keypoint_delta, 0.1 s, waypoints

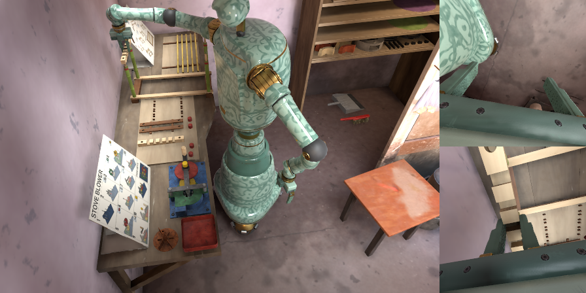R -572 928 1632, 1 100 1, 100 -1 7, 23. L 269 1384 955, -7 100 2, 32 4 -95, 110. Base. Camera 2020, -3 73 68, 100 4 0

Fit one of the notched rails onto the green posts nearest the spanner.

R500515500523500502477500498 L499500500 B500500500
